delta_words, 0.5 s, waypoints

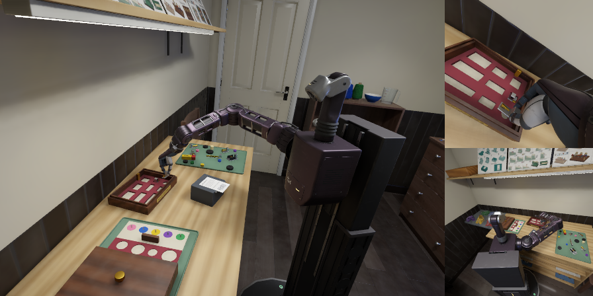R -208 591 1016, 10 98 -16, -92 16 35, 2, tips 13 28 105, 13 49 106, 6 38 53, -9 35 47, -18 35 43. Base. Camera 669, 3 41 91, 100 -8 0

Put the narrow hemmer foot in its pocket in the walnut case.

R left 20 down 34 near 40 tipnear 2 ccw 4 close 2t501513496i502487495m500500500r500500500l500500500
